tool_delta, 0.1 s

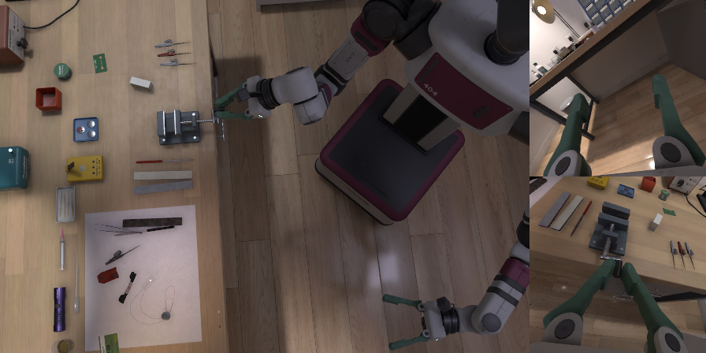R -101 1012 369, -83 55 -7, -8 0 100, 11. L 310 1161 -132, -100 9 -4, -1 31 95, 100. Camera 1822, 0 98 20, 100 0 0

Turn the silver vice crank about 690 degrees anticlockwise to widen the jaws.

R516486490500501500498 L500500499500500500500
